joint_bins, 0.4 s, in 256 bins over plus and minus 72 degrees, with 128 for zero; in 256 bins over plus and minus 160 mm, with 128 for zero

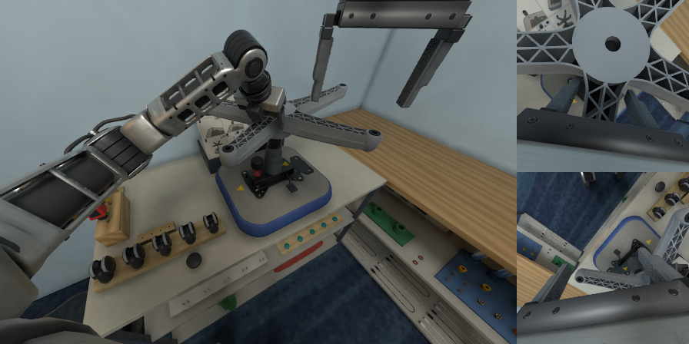R joints 134 25 -103 89 -50 98 -117, 396 -84 525, 0 0 -100, 0 100 0, 110. L joints 73 20 -54 91 49 -93 -142, 578 67 376, 53 -15 -84, -28 -96 0, 75. Torso joints 476. Base. Head 10 44. Camera 121 15 614, 71 13 -69, 17 -98 0

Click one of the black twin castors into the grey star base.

128 128 128 127 128 129 128 255 148 120 127 115 133 108 144 174 126 128 128 128 128 128
